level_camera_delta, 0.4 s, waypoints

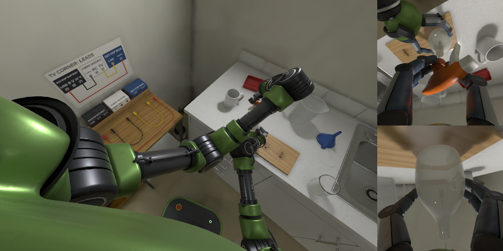R 323 694 413, 20 50 84, -97 0 23, 80, tips 0 -48 145, 12 50 147, -12 48 147. L 316 550 418, 14 99 5, -35 0 94, 17, tips 0 17 144, 12 -14 145, -12 -20 146. Base. Camera 773, 0 85 52, 100 0 0

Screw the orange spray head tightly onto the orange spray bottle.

R500500500500500500485t500519498i500482499m500484499 L500516498500475501485t500476489i500514494m500528487 B500500500
